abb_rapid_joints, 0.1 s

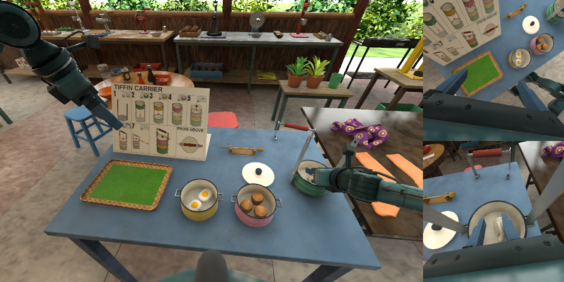R joints 61 70 -93 103 13 -32 79, 542 -368 894, 78 1 -62, 2 -100 1, 36. L joints 95 60 -75 98 100 -86 -10, 501 255 1152, 23 -31 -92, -77 -64 1, 109. Torso joints 451. Base. Head 0 40. Camera 114 0 1389, 77 0 -64, 0 -100 0
T_ROB_R: MoveAbsJ [60.9,70.4,-93.1,102.9,12.5,-32.4,79.3], vmax, fine, tool0;
T_ROB_R: g_MoveTo 35.6;
T_ROB_L: MoveAbsJ [95.1,59.5,-75.2,98.4,100.3,-86.4,-9.5], vmax, fine, tool0;
T_ROB_L: g_MoveTo 109.5;
Set_torso [451.2];
Set_base [0.0,0.0,0.0];
Set_head [0.1,40.0];

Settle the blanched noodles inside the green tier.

T_ROB_R: MoveAbsJ [60.3,69.5,-92.7,103.5,11.8,-33.8,80.0], vmax, fine, tool0;
T_ROB_R: g_MoveTo 35.5;
T_ROB_L: MoveAbsJ [95.1,59.4,-75.2,98.3,100.3,-86.4,-9.6], vmax, fine, tool0;
Set_base [0.0,0.1,0.0];
Set_head [0.2,40.0];
